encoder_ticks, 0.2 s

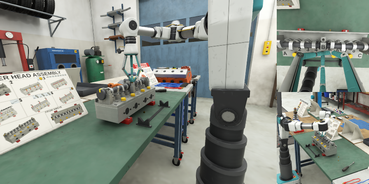R joints 101 45 -92 106 -85 91 -3, 475 -125 970, 1 0 -100, -42 -91 0, 0, tips 0 -4 197, 5 3 197, -5 3 197. Torso joints 324. Base. Camera 21 511 1083, 53 -82 -23, -84 -54 -4
3194,2556,1000,3256,1086,3088,2008,0,0,-4,197,5,3,197,-5,3,197,324,0,0,2048

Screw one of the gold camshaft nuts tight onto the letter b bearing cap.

3195,2557,990,3259,1084,3079,2094,51,0,24,183,-32,-18,175,32,-18,175,323,0,0,2048
